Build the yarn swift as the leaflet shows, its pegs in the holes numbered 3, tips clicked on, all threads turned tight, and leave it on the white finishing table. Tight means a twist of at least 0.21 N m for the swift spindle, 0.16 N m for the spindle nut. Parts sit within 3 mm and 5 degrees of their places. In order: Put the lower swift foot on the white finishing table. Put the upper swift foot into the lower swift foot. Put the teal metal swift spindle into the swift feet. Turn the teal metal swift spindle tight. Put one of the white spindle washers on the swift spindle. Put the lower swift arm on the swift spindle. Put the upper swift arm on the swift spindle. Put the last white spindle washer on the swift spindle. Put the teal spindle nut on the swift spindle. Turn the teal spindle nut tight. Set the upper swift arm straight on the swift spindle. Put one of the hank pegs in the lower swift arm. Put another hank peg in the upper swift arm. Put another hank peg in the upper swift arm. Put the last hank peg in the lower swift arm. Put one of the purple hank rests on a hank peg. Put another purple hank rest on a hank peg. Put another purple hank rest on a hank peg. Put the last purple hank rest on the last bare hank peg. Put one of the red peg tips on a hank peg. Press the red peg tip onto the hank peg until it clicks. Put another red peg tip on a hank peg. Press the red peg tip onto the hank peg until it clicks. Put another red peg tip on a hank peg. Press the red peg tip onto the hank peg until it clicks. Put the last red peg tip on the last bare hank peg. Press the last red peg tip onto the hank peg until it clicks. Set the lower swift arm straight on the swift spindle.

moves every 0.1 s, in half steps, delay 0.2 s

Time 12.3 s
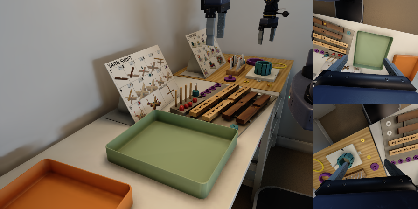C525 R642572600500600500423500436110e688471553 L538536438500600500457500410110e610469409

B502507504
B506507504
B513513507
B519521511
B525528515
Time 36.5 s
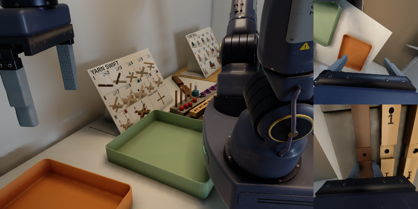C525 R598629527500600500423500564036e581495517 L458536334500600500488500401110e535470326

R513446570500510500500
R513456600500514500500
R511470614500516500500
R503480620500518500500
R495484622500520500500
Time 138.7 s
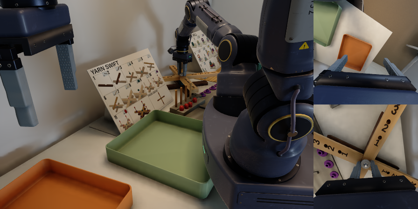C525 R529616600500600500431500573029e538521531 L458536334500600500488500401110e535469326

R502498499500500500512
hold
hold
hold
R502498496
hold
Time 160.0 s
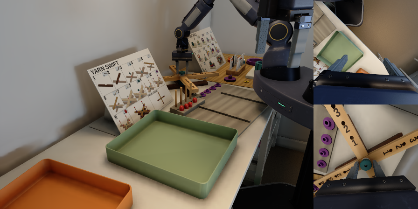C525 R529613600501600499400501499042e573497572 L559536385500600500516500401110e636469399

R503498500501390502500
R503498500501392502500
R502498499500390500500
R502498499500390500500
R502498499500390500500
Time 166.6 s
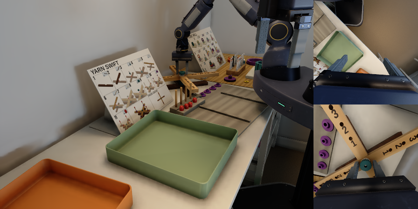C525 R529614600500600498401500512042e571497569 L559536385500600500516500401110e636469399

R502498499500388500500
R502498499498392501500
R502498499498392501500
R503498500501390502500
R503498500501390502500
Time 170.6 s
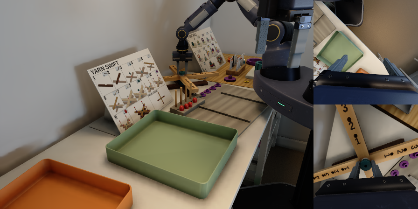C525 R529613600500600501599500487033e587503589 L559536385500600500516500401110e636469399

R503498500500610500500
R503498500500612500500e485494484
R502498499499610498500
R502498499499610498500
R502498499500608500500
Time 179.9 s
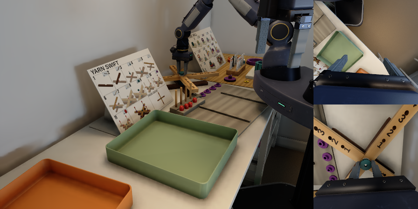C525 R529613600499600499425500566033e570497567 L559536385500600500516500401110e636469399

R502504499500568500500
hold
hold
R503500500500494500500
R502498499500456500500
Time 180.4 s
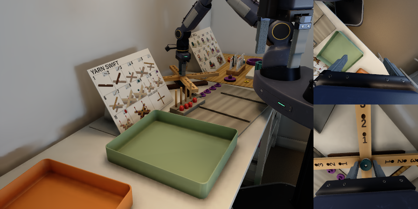C525 R529614600499600499476500597043e566498562 L559536385500600500516500401110e636469399

R502498499500416500500
R503498500500396500500
R503498500500392500500
R502498499500392500500
R502498499498390501500
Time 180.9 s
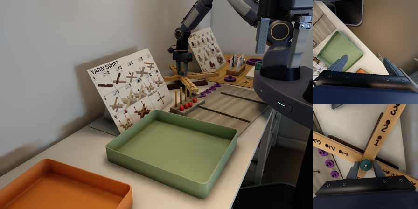C525 R529614600500600499425500566043e569498566 L559536385500600500516500401110e636469399

R502498499498392501500
R503498500500394500500
R502498499500392500500
R503498500500390500500
R503498500500392500500e522506529
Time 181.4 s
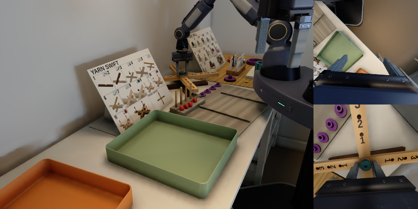C525 R529614600501600499404500473043e573498572 L559536385500600500516500401110e636469399

R503498500498390501500
R502498499498394501500
R502498499501390502500
R502498499501390502500
R503498500500390500500
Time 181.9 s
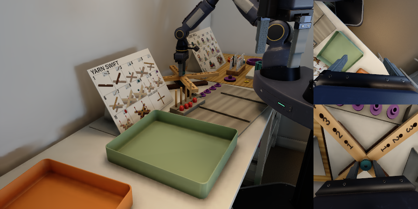C525 R529614600501600499470500405043e579499579 L559536385500600500516500401110e636469399

R503498500500394500500
R502498499500390500500
R502498499500392500500
R502498499498392501500
R502498499498392501500
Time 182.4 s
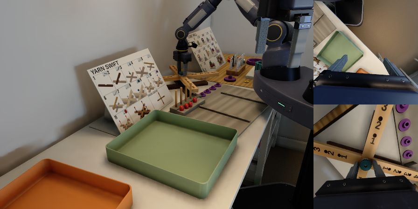C525 R529614600501600501572500430043e584501585 L559536385500600500516500401110e636469399

R502498499500400500460
R502500499501434502460
R502500499501476502460
hold
hold
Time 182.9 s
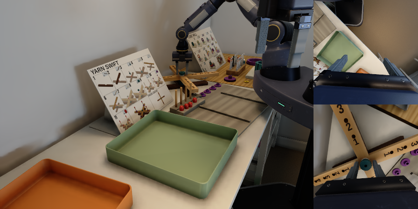C525 R529614600500600501600500492042e587503589 L559536385500600500516500401110e636469399

R502498499500502500490
R502498499500502500490
R502498499500500500490
hold
hold
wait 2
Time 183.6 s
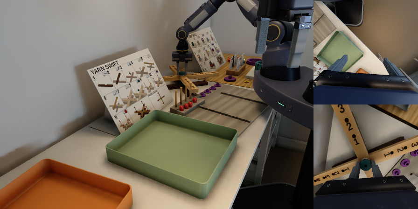C525 R529614600500600501600500491033e586503589 L559536385500600500516500401110e636469399

R502498499500544500500
R503498500500586500500
R503498500500606500500e486494485
R502498499500604500500
R502498499500604500500
R502498499499608498500
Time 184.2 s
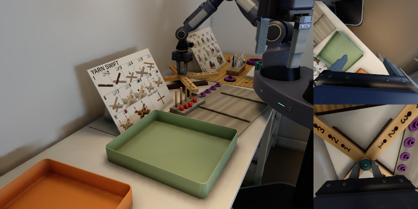C525 R529614600500600501578500437033e584502586 L559536385500600500516500401110e636469399

R502498499499608498500
R502498499500608500500
R502498499500606500500
R502498499500604500500
R502498499500608500500
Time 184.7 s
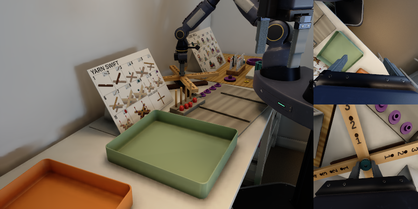C525 R529614600501600500492500400033e580500581 L559536385500600500516500401110e636469399

R502498499500606500500
R502498499500606500500
R502498499500606500500
R502498499500606500500e487498482
R502498499500606500500
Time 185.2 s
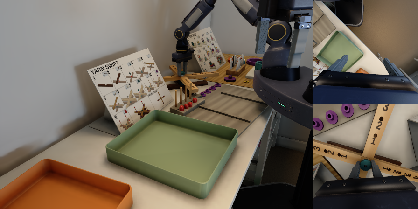C525 R529614600501600499413500450033e575498575 L559536385500600500516500401110e636469399

R502502499500602500500
R502506499500594500500
R502506499500580500500
R502508499500564500500
R502506499500548500500
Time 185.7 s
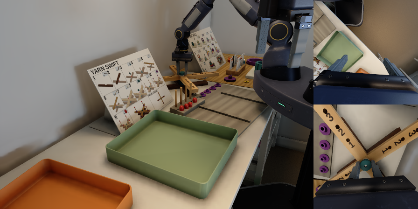C525 R529614600500600499407500538033e571498569 L559536385500600500516500401110e636469399

R502506499500534500500
R502506499500520500500
hold
hold
hold
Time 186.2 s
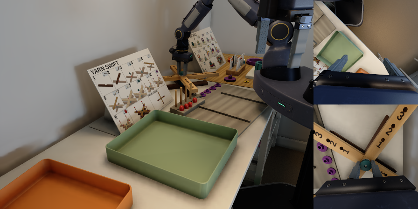C525 R529614600499600499424500565032e569498567 L559536385500600500516500401110e636469399

hold
hold
R503506500499512498500
R503506500499520498500
R502506499500516500500
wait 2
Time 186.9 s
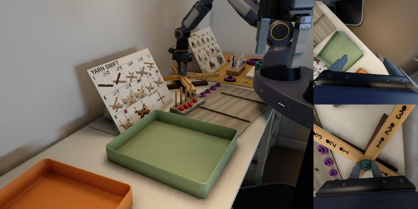C525 R529614600500600499429500570032e569498566 L559536385500600500516500401110e636469399

hold
hold
hold
R503506500500504500511
hold
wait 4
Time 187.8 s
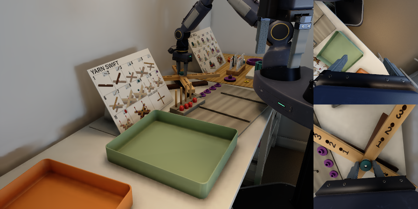C525 R529615600500600499430500572043e568498566 L559536385500600500516500401110e636469399

hold
R502498499
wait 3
R504482499
R507466500500506500509
R518456501500522500500
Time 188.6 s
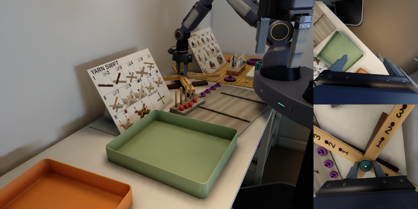C525 R529615600500600499431500572043e568498566 L559536385500600500516500401110e636469399

R531456504500540500500
R540468507500552500500
R545486506500558500500
R544504505500556497500
R538516504500548497500
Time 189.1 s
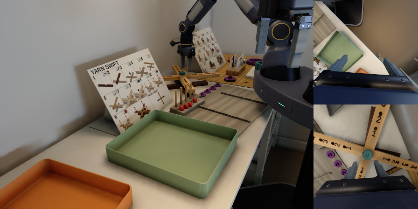C525 R535606601499600499456500590052e573491563 L559536385500600500516500401110e636469399

R527526502500532500500
R517530502500520500500
R508518501
hold
R503498500
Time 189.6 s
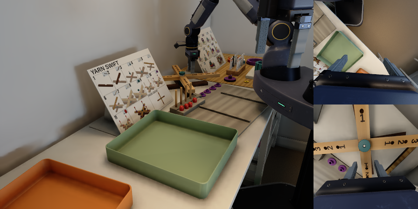C525 R542612602500600499487501599052e572492562 L559536385500600500516500401110e636469399

hold
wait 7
R502512499
R502524499
R502530499
R502526499
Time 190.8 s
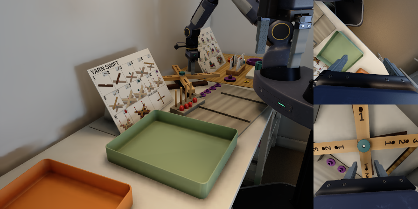C525 R542613602500600499487501599052e572493563 L559536385500600500516500401110e636469399

R502524499
R503522500
R503512500
hold
R502498499
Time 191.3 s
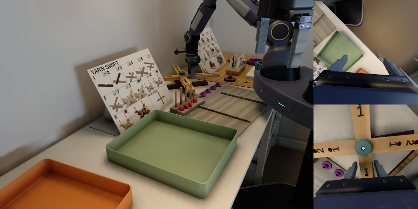C525 R542620602500600499487501599052e569498565 L559536385500600500516500401110e636469399

R502498499500500500460
R502500499500500500460
R502500499500500500460
hold
R502498499500500500461
hold
R503498500
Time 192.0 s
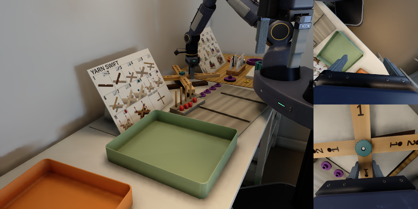C525 R542621602500600499487501599036e568498565 L559536385500600500516500401110e636469399

R501498502501496502500
R501498504501492502500
R501498504500490500500
R501498504500492500514
hold
hold
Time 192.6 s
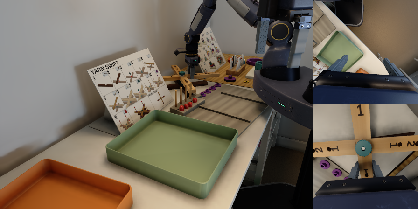C525 R542621603500600500482500598036e568498566 L559536385500600500516500401110e636469399

hold
hold
hold
R502476496500498500500
R501452492500492500500
R499428468500474500500e539448478
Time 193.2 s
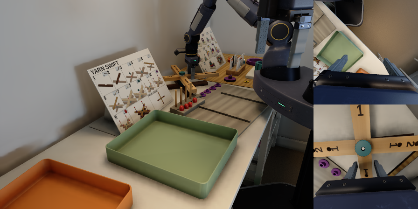C525 R542621603500600500480500598050e569498566 L559536385500600500516500401110e636469399

R495420444500456500474e547438469
R493428425500442500500
R492444416500434500500
R492458413500430500500
R491466412499428498500
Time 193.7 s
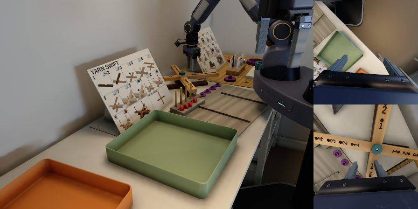C525 R541604593500600500453500588050e578485559 L559536385500600500516500401110e636469399

R491476412499430498500
R491482412498430501500
R494486412498430501500
R494490412500430500500
R492498413500432500500
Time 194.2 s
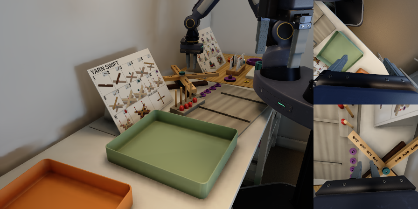C525 R538596570500600500409500542024e585478553 L559536385500600500516500401110e636469399

R491506412499430498500
R492516416499434498500
R494524426500442500500
R497532447498458501500
R499532468498476501500
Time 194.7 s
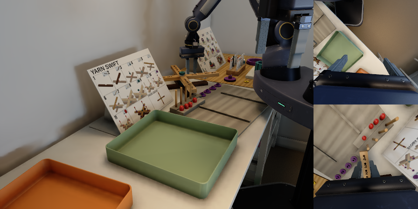C525 R535597547501600500402501481024e584477548 L559536385500600500516500401110e636469399

R500522487498490501500
hold
R501498502500500500500
hold
hold
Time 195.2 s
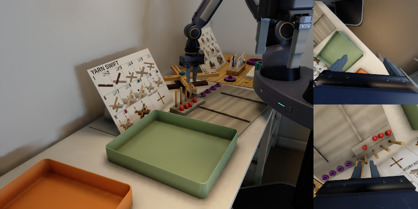C525 R534603539500600500408500460024e578480545 L559536385500600500516500401110e636469399

R502500499
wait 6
R501498502
hold
hold
R501500502
hold
hold
hold
hold
hold
R501514502
R501534502498498501500
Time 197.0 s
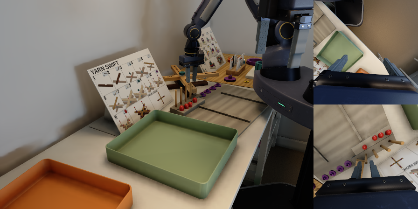C525 R534603539500600500408500460024e578480545 L559536385500600500516500401110e636469399

R501550502
R503560500
R502560499
R502554499
R503540500500500500500
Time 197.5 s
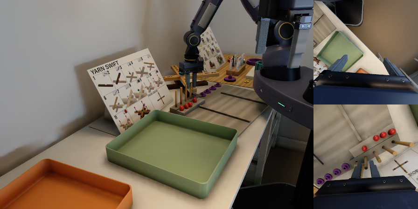C525 R534613539500600499409500459024e571485544 L559536385500600500516500401110e636469399

R503526500
R501514502
hold
hold
R503498500500500500476
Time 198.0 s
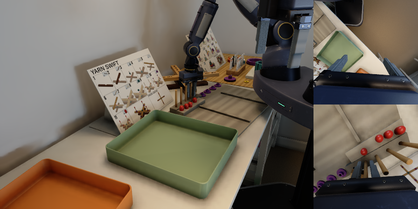C525 R534623539500600499409500459024e564492543 L559536385500600500516500401110e636469399

hold
hold
hold
hold
hold
hold
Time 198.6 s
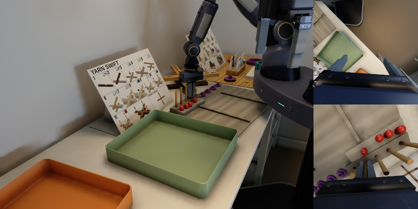C525 R534623539500600499409500459009e564492543 L559536385500600500516500401110e636469399

hold
R502478499
R500454500
R501430502e548458514
R502420506
R499418531500498500500
R493422563
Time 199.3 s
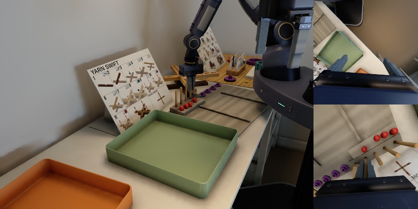C525 R534612539500600499409500459009e570486545 L559536385500600500516500401110e636469399

R490438596500496500500
R487454615500494500500
R484468628500494500500
R484478628500494500500
R486486631502494499500
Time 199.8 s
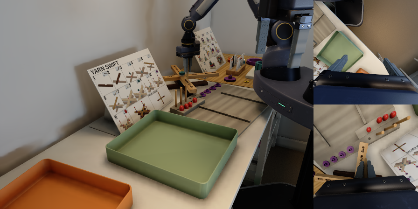C525 R531596561500600499410499456009e584479555 L559536385500600500516500401110e636470399

R486490631502494499500
R485494629501494502500
R483498630501494502500
R485502629501494502500
R486506631501492502500
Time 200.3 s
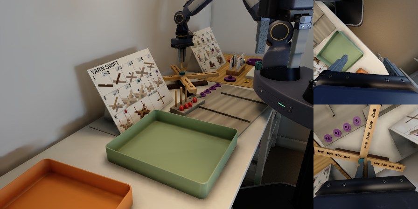C525 R527593598500600499413500450009e582488568 L559536385500600500516500401110e636470399

R487512628501492502500
R486518624503494500500
R488524610503496500500
R490530593501496502500
R493532560
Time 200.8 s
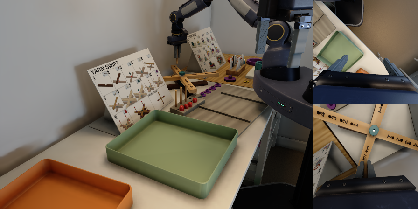C525 R523597632501600499416500445009e575507583 L559536385500600500516500401110e636470399

R496532538
R498518514
hold
hold
R502496499
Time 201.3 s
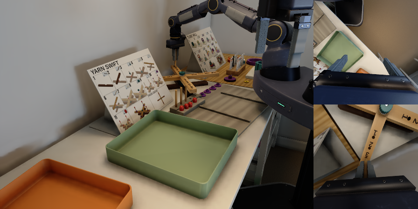C525 R522604641500600499417500444009e573519588 L559536385500600500516500401110e636470399

hold
hold
R502498499500498500500
hold
hold
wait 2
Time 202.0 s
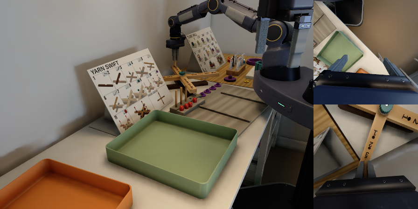C525 R522604641500600500417500444009e573519588 L559536385500600500516500401110e636470399

hold
R502496496
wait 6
R503502498
R503508498
R503510498
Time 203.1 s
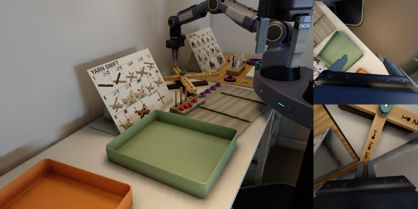C525 R522603641500600500417500444009e573519588 L559536385500600500516500401110e636470399

R503512498
R503512498
R502516499
R502518499
R502520499
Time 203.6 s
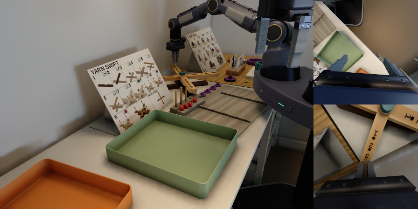C525 R522608641500600500417500444009e572520588 L559536385500600500516500401110e636470399

R504512499
hold
hold
R502496499
R502496499502502499512
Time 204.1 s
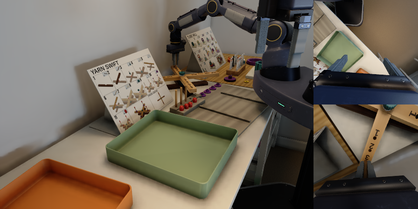C525 R522611641500600499417500444009e572522588 L559536385500600500516500401110e636470399

R502498499
R502498499500500500500
hold
hold
hold
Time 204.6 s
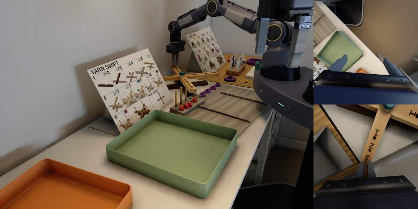C525 R522611641500600500417500444016e572522588 L559536385500600500516500401110e636470399

hold
hold
hold
hold
hold
